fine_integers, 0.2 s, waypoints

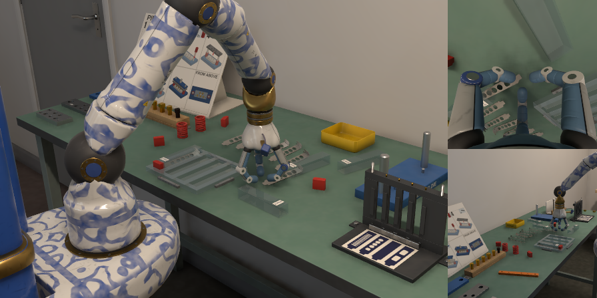R 478 -21 18, 1 -1 -100, -37 93 -1, 26, tips 0 -21 132, 18 10 133, -18 10 133. Base. Camera -448 -943 663, 61 69 -40, 74 -67 -4
47828,-2121,1782,-5847,30796,-113,2599,0,-2109,13231,1819,1049,13274,-1812,1043,13283,0,0,0

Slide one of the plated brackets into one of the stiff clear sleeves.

47821,-2159,1367,-5960,30783,-107,2607,0,-2096,13215,1816,1001,13275,-1818,1056,13276,-3,2,-1
